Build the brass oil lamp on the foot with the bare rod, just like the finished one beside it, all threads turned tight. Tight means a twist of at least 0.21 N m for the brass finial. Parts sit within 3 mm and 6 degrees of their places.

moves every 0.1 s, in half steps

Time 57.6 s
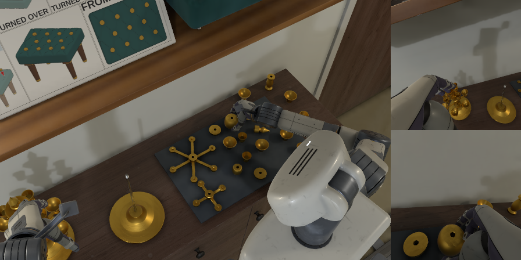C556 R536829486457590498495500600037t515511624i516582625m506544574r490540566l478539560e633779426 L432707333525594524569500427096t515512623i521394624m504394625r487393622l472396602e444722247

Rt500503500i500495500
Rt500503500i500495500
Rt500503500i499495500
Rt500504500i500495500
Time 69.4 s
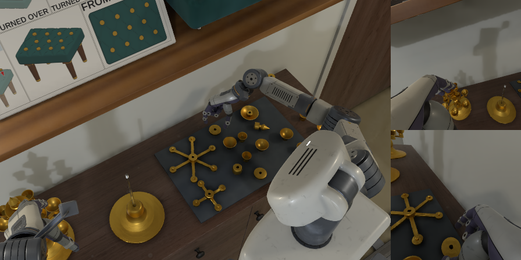C556 R520822479487590458404500529037t515511624i515583625m506544574r490540566l479539560e611772442 L432707333525594524569500427096t515512623i521394624m504394625r487393622l472396602e443722247

hold
hold
R498512501
R498524501500502500500
R498532501
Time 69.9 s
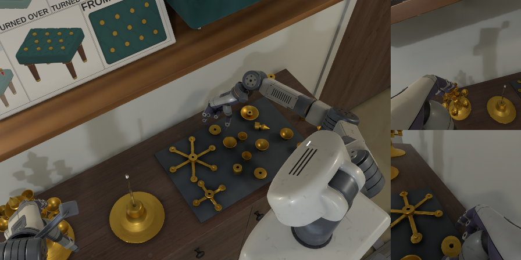C556 R520825479487590458405500530037t515511624i515583625m506544574r490540566l479539560e611773441 L432707333525594524569500427096t515512623i521394624m504394625r487393622l472396602e443722247

R499532503
R500530500
R500526500
R500518500
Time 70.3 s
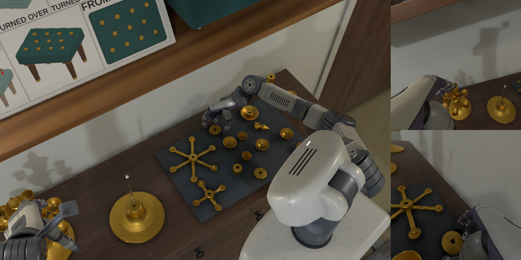C556 R520831479487590458405500530037t515511624i515583625m506544574r490540566l479539560e609775440 L432707333525594524569500427096t515512623i521394624m504394625r487393622l472396602e443722247

R500512500
R500506500
hold
hold
Rt499506500i500495500
